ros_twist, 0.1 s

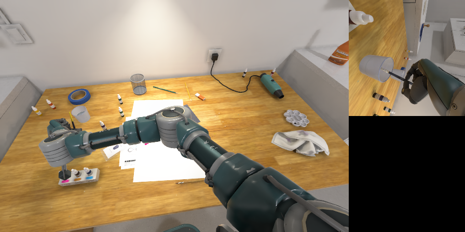R 583 255 113, 74 -32 -59, 39 92 0, 0, tips 18 36 106, 19 53 108, 7 44 64, -11 42 58, -22 41 52. Base. Head -17 50. Camera 128 -23 614, 61 -19 -77, -29 -96 0

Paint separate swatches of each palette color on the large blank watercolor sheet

twist: {linear: {x: 0.018, y: -0.003, z: 0.047}, angular: {x: 0.00, y: 0.00, z: 0.00}}
gripper: {position: 0.000}
thumb: {thumb_x: 0.000, thumb_y: 0.000, thumb_z: 0.000}
index: {index_x: 0.000, index_y: 0.000, index_z: 0.000}
middle: {middle_x: 0.000, middle_y: 0.000, middle_z: 0.000}
ring: {ring_x: 0.000, ring_y: 0.000, ring_z: 0.000}
little: {little_x: 0.000, little_y: 0.000, little_z: 0.000}
cmd_vel: {linear: {x: 0.000, y: 0.000}, angular: {z: 0.00}}
head: {pan: 0.00, tilt: 0.00}
